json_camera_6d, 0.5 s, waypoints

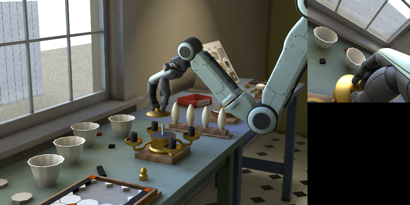R 19 14 1729, -4 97 25, -66 -21 72, 15, tips 18 39 148, 31 73 150, 7 73 149, -14 52 67. Base. Camera 1377, 0 -97 -23
{"arm": {"position": [0.019, 0.014, 1.729], "rotation": [-0.747, 0.133, -0.652, -0.664, -0.211, 0.718], "gripper": 0.015, "thumb": [0.018, 0.039, 0.148], "index": [0.031, 0.073, 0.150], "middle": [0.007, 0.073, 0.149], "ring": [-0.014, 0.052, 0.067]}, "base": [0.000, 0.000, 0.000]}

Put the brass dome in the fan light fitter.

{"arm": {"position": [0.036, 0.036, 1.642], "rotation": [-0.644, 0.148, -0.750, -0.764, -0.182, 0.619], "gripper": 0.000, "thumb": [0.023, 0.066, 0.138], "index": [0.028, 0.056, 0.144], "middle": [0.007, 0.062, 0.144], "ring": [-0.014, 0.052, 0.067]}, "base": [0.000, 0.000, 0.000]}
